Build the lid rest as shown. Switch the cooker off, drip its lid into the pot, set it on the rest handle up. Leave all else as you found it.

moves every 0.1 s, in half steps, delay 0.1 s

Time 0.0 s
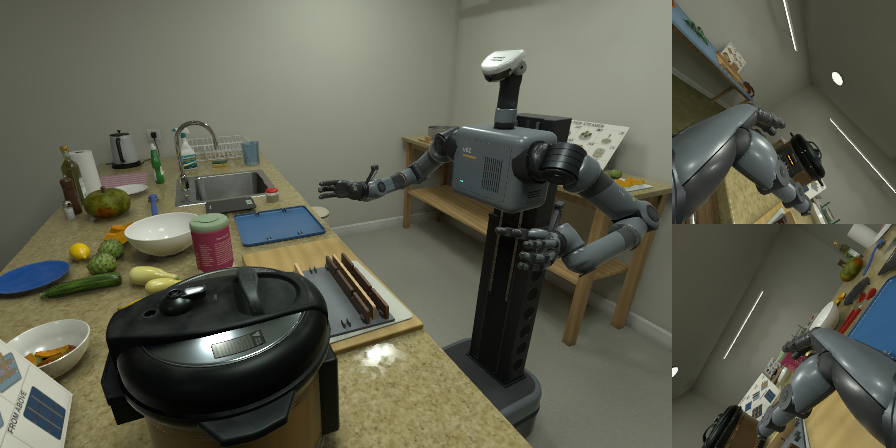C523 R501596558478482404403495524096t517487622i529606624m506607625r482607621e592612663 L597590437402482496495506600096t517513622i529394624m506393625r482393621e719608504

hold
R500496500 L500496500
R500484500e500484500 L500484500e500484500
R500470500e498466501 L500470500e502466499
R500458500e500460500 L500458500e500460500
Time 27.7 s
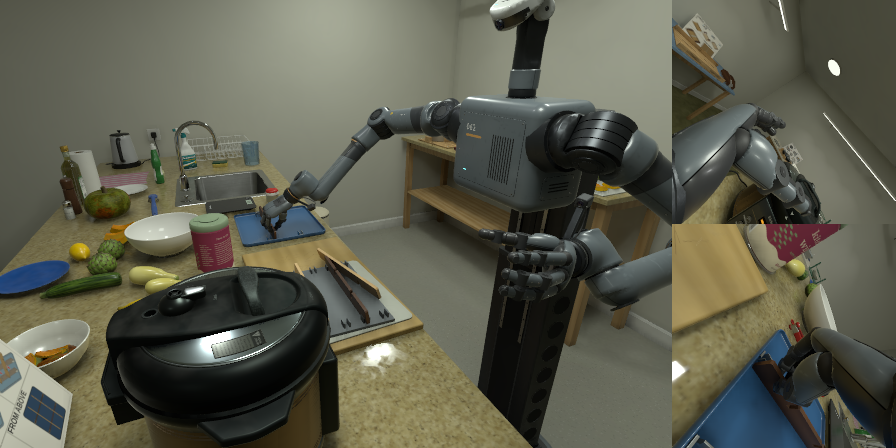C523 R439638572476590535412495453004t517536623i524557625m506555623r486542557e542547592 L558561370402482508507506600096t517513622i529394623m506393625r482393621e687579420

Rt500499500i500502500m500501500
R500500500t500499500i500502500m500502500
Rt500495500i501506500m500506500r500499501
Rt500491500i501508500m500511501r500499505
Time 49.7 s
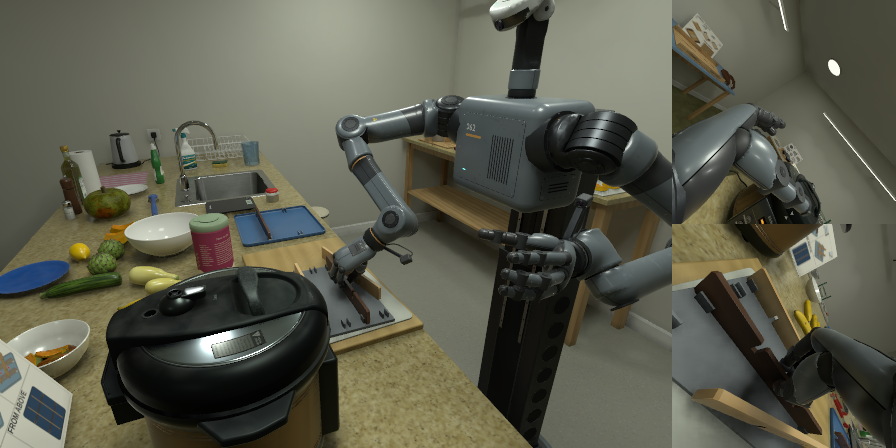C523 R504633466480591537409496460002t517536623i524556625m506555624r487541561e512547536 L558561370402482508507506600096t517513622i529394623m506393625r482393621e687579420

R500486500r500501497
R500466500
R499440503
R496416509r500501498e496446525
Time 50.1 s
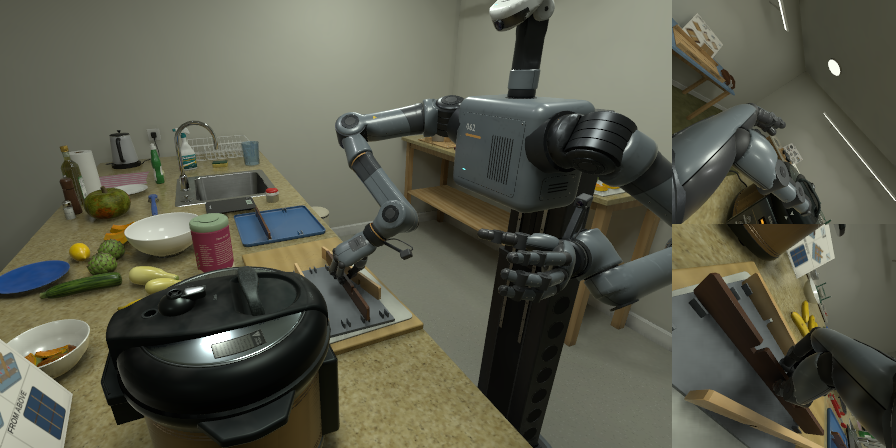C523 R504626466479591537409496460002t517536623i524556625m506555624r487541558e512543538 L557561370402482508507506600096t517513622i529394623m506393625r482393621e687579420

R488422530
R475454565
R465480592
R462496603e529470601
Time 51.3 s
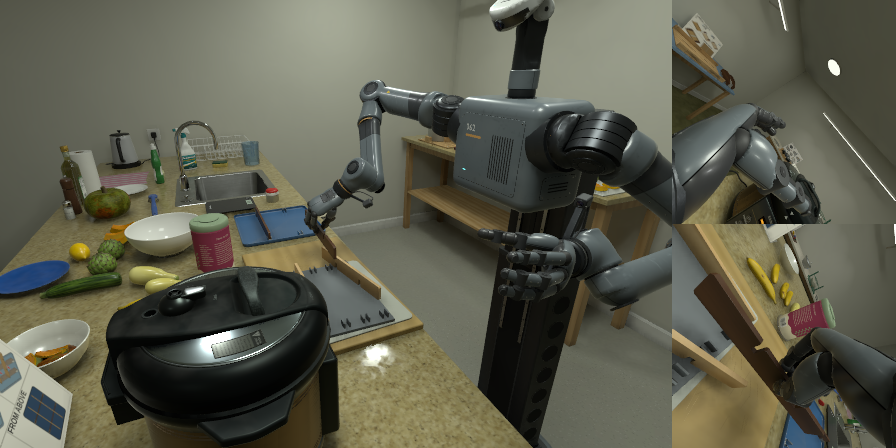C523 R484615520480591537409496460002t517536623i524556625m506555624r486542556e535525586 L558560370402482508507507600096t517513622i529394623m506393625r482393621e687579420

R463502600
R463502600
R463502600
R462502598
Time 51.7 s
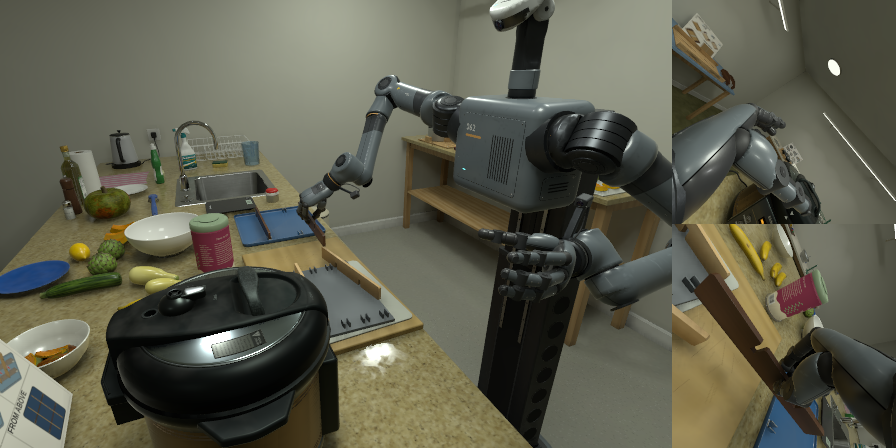C523 R475616545480591537409496460002t517536623i524556625m506555624r486542556e551521596 L558560370402482508507507600096t517513622i529394623m506393625r482393621e687579420

R462502598
R461502601
R462502598
R463502600501500502500
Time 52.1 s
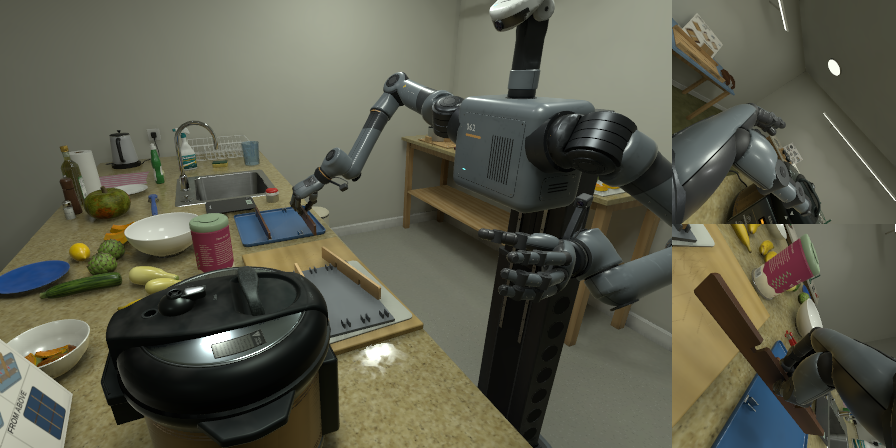C523 R466617567480591537409496460002t517536623i524556625m506555624r486542556e558519599 L558560370402482508507507600096t517513622i529394623m506393625r482393621e687579420

R464502597
R463502600500500500500
R465504592
R469506578
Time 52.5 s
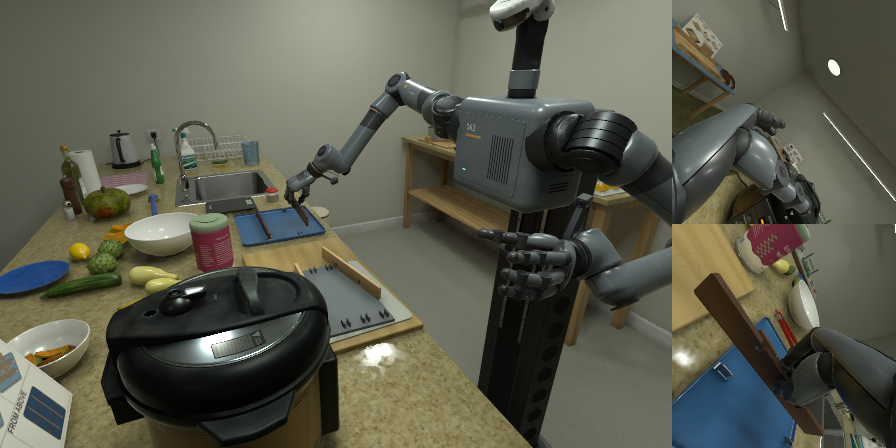C523 R459618588479591537409496459002t517536623i524556625m506555624r486542556e558520599 L558560370402482508507507600096t517513622i529394623m506393625r482393621e687579420

R472508567
R479512551
R488516535
R491520521500498500500
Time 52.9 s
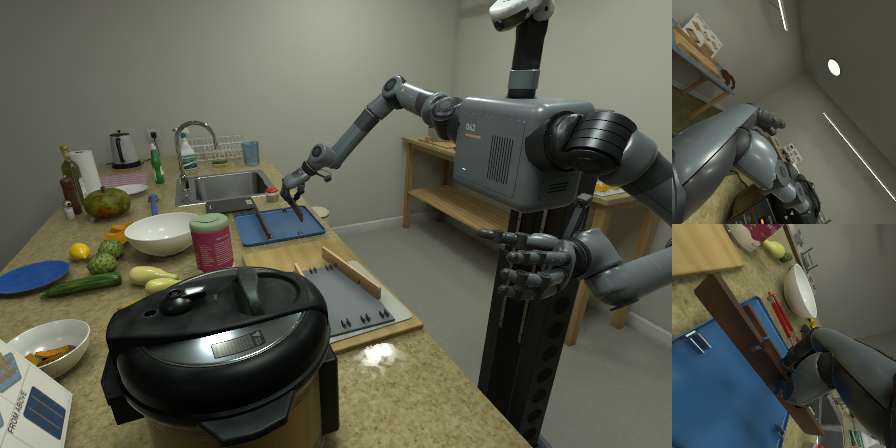C523 R454620599480591537409496460002t517536623i524556625m506555624r486542556e556522599 L557560370402482508507507600096t517513622i529394623m506393625r482393621e687579420

R493520520
R495520519t504519493i499488495r500501500
R493518520
R493518520
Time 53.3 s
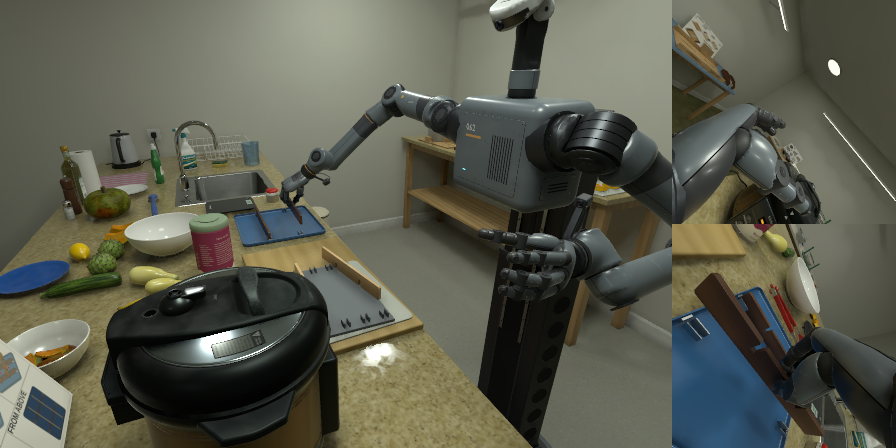C523 R453625604479591537409496459002t517536623i524555625m506555624r486543556e556531601 L558560370402482508507507600096t517513622i529394623m506393625r482393621e687579420

R492528518
R492538518
R495530512
R499512505
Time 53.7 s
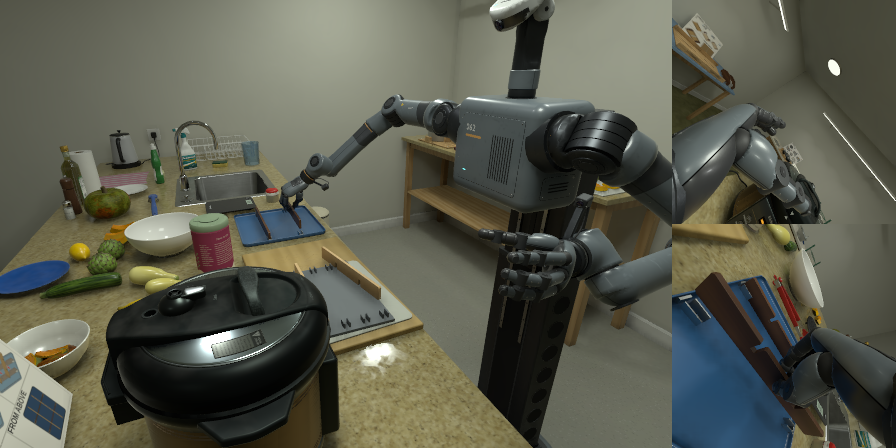C523 R451632608479591537409496459002t517536623i524555625m506555624r486543556e556540601 L557560370402482508507507600096t517513622i529394623m506393625r482393621e687579420

hold
hold
hold
hold
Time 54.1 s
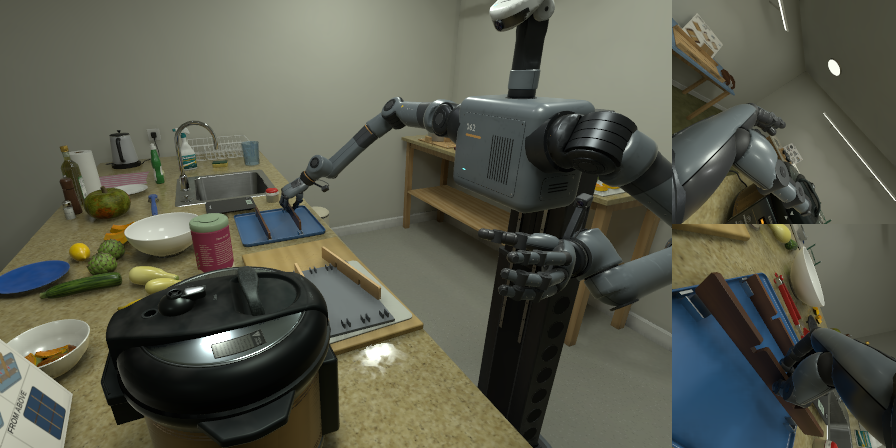C523 R451632608479591537409496459002t517536623i524555625m506555624r486543556e556540601 L558561370402482508507506600096t517513622i529394623m506393625r482393621e687579420

R499502498
R500504496497498499500
R501508495496498498500
R503510498
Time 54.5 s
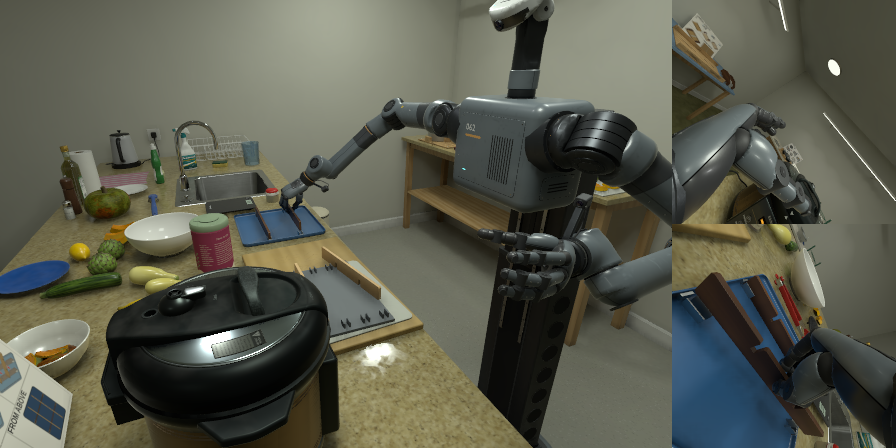C523 R451633608479591536409496458002t517536623i524555625m506555624r486543556e556541601 L557560370402482508507507600096t517513622i529394623m506393625r482393621e687579420

R500508500
R500510500
R500510500
R500510500497500499500
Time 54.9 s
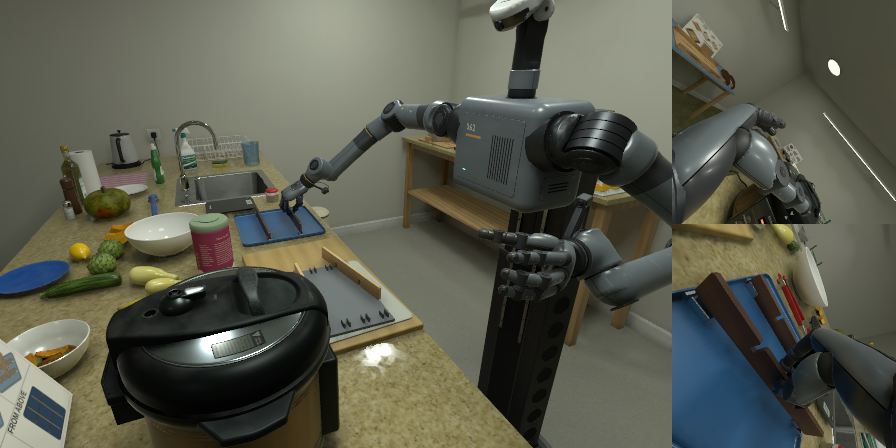C523 R451635607480591535409496458002t517536623i524555625m506555624r486543556e556543601 L558560370402482508507507600096t517513622i529394623m506393625r482393621e687579420

R500508500
R501506502497500499500
R501504502496500498500
R499504503
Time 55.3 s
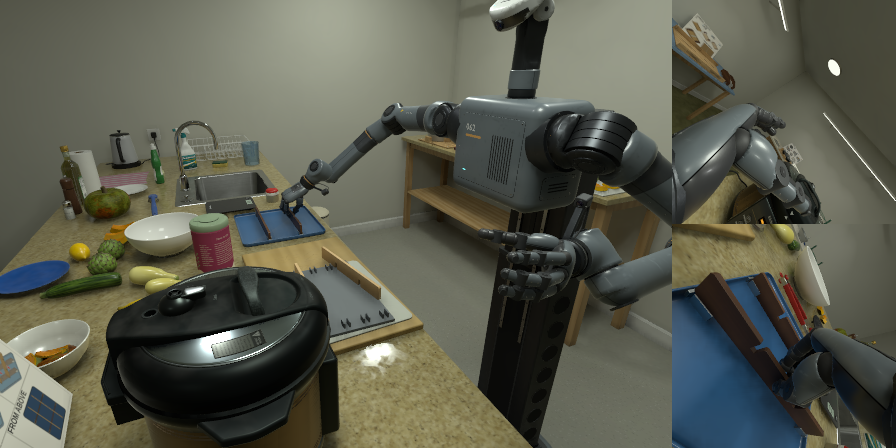C523 R451637608481592533409496458002t517536623i524555625m506555624r486543556e556545601 L558560370402482508507507600096t517513622i529394623m506393625r482393621e687579420

R497502506497500499500
R499504505
R498506501
R499508498503500501500
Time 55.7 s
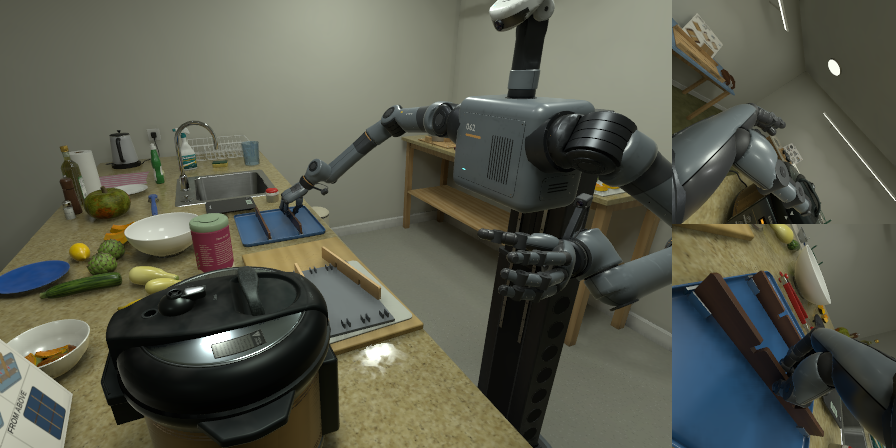C523 R451638609481593531409496458002t517536623i524555625m506555624r486543556e555547600 L558560370402482508507507600096t517513622i529394623m506393625r482393621e687579420

R501506497504500502500
R501506497504500502500
R502508496504500502500t502520493m500492496
R502506499503500501500
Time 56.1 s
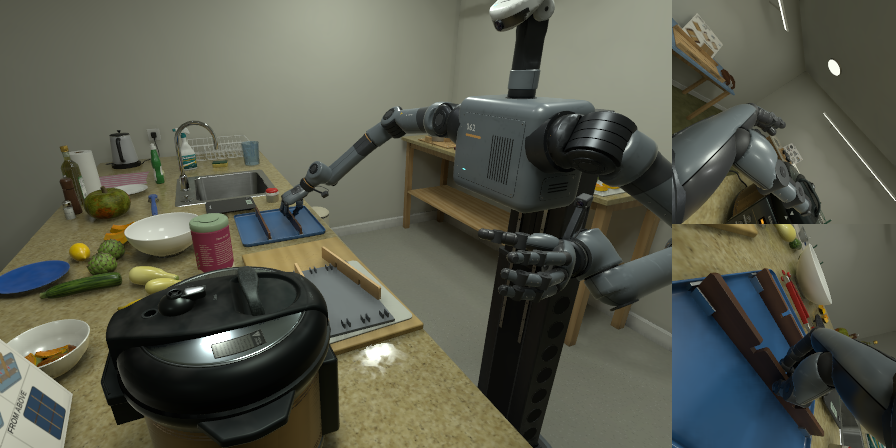C523 R451640608480592534409496458002t517536623i524555625m506555624r486543556e556548600 L558561370402482508507507600096t517513622i529394623m506393625r482393621e687579420

R502504499
hold
hold
Rt502514496i499491497m500494498
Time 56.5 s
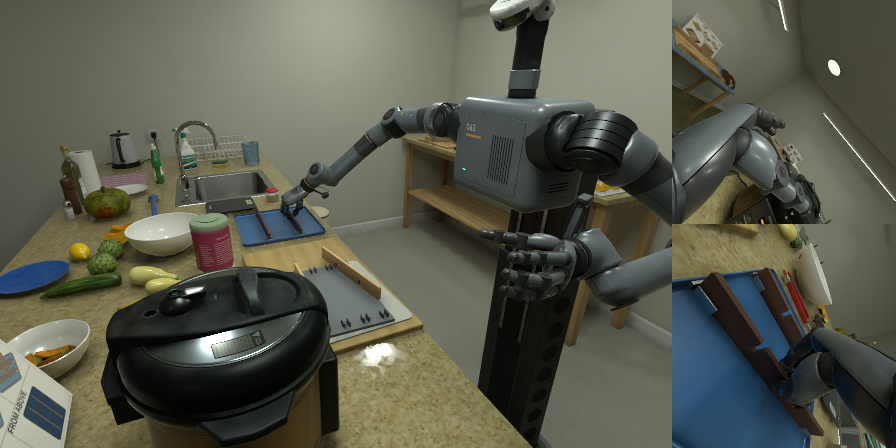C523 R451640608480592535409496458002t517536623i524555625m506555624r486543556e556548600 L558561370402482508507506600096t517513622i529394623m506393625r482393621e687579420

Rt501504499i500498499m500498499
Rt500499500i500501500m500501500
Rt500499500i500501500
Rt500498500i500502500m500502500
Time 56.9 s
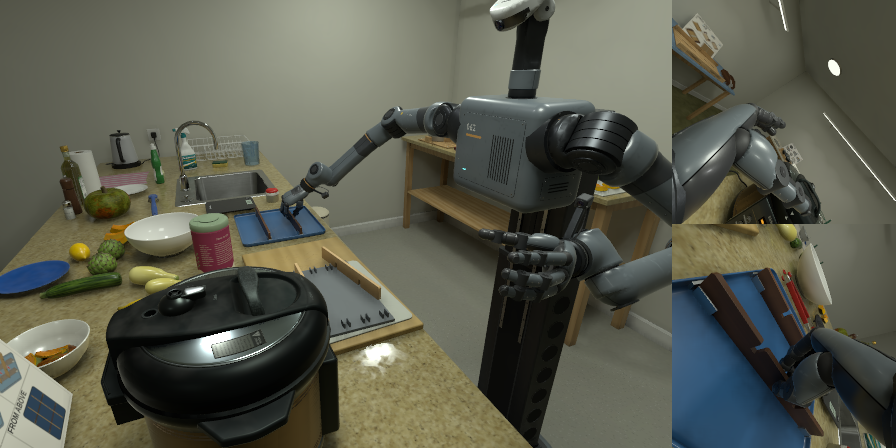C523 R451640608480592535409496458005t517534624i524557625m506556625r486543556e556548600 L558561370402482508507506600096t517513622i529394623m506393625r482393621e687579420

Rt500498500i500502500m500503500
Rt500494500i501507500m500507500r500499502
Rt500493500i501509500m500509500r500498506
Rt500496500i501507500r500497506
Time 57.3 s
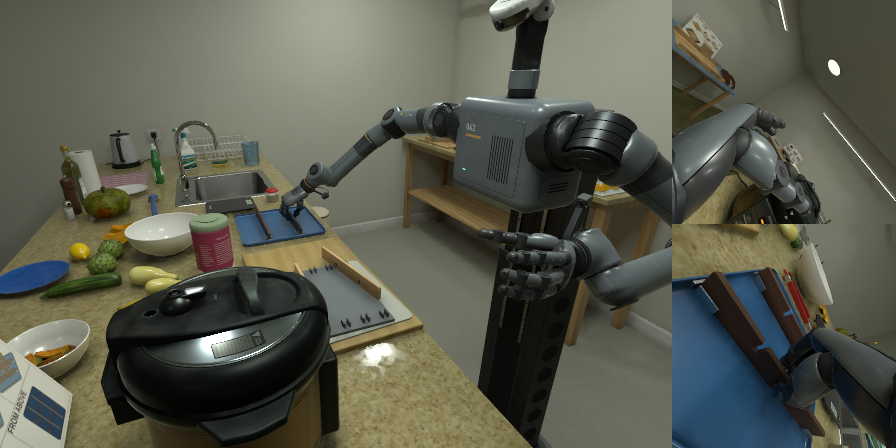C523 R451640608480592535409496458018t517529624i525563625m506563624r487542559e556548600 L558560370402482508507507600096t517513622i529394623m506393625r482393621e687579420

Rt500498500r500498506
Rr500499505
hold
R500496500
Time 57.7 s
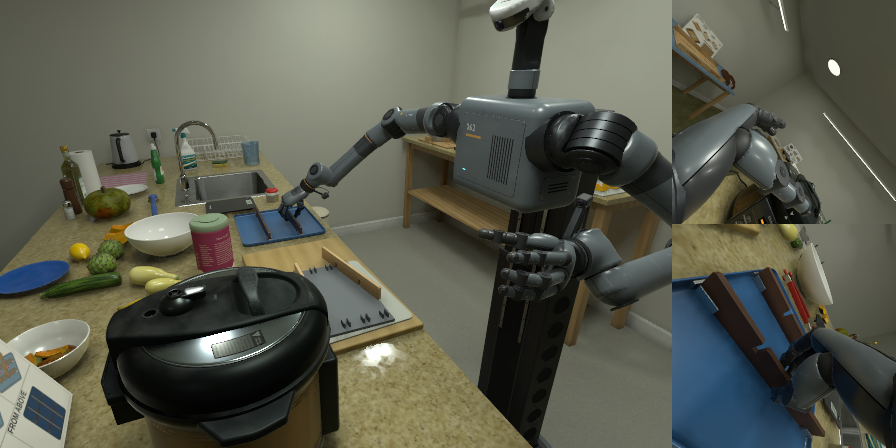C523 R451640608480592535409496458023t516527624i525567625m506566625r487540565e556548600 L558560370402482508507507600096t517513622i529394623m506393625r482393621e687579420

R500476500
R500452500
R499426498
R503412494
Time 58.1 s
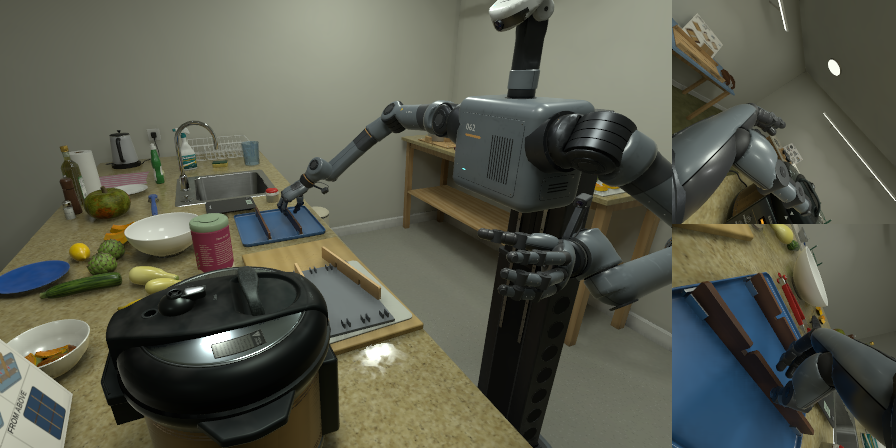C523 R451633608480592535409496458023t516527624i525567625m506566625r487540566e556543601 L557560370402482508507507600096t517513622i529394623m506393625r482393621e687579420

R512414477496498498500
R522430455490498494500
R531460434486496492500
R538488418483496491500
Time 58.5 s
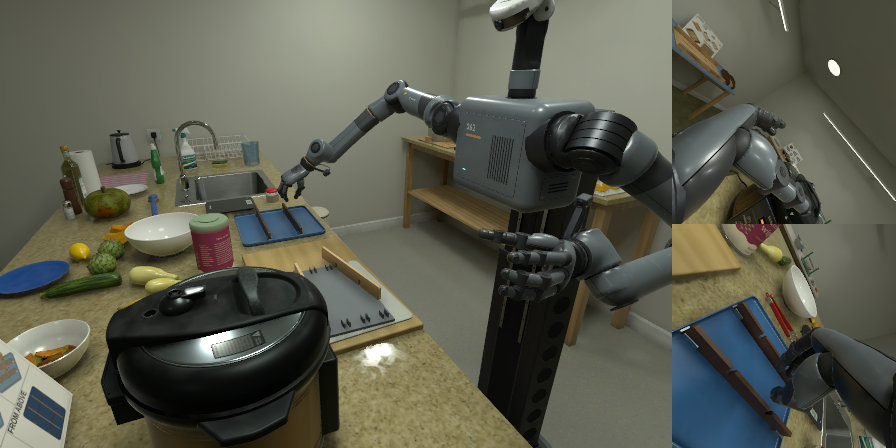C523 R455616599482594529410496456023t516527624i525567625m506567625r487540566e559523601 L558561370402482508507506600096t517513622i529394623m506393625r482393621e687579420

R542500409482496489500
R540500410482496489500
R540498410481494490500
R542498409481494490500
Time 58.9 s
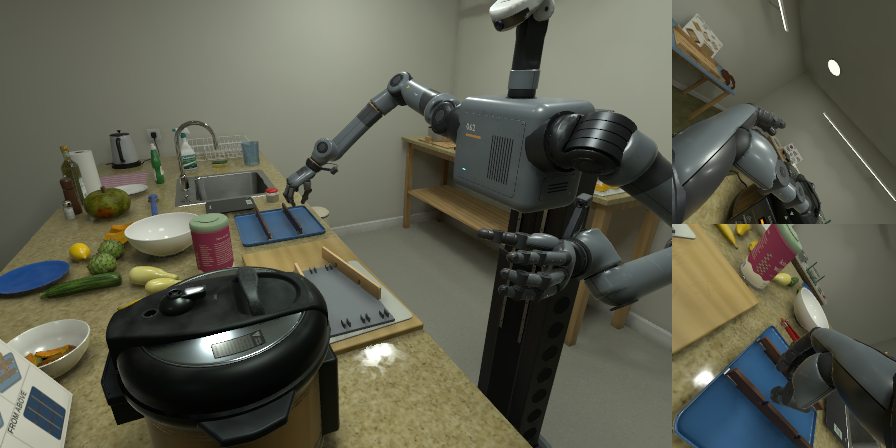C523 R465616578488598515411496454023t516527624i525567625m506567625r487540566e561518600 L557560370402482508507507600096t517513622i529394623m506393625r482393621e687579420

R542500409482496489500
R542500409482496489500
R540500410482494489500
R539498408482494492500
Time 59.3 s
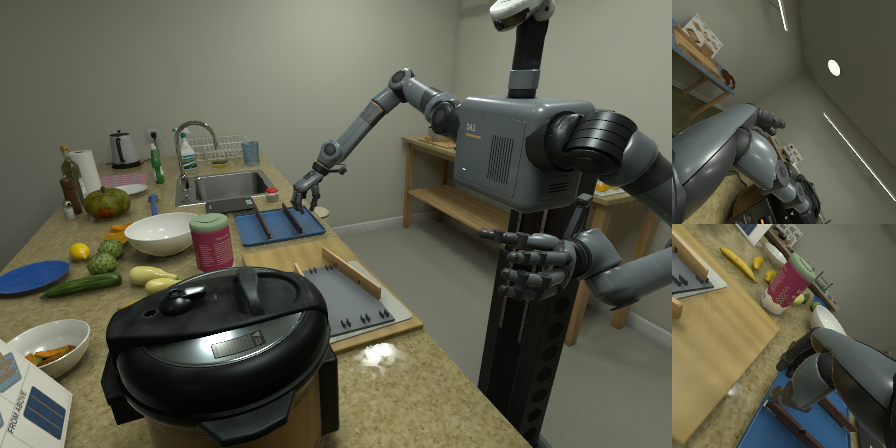C523 R474616558494600502413496451023t516527624i525567625m506567625r487540566e561517600 L558560370402482508507506600096t517513622i529394623m506393625r482393621e687579420

R540500410482496492500
R540500410482496489500
R542500409482496489500
R541500407481496490500
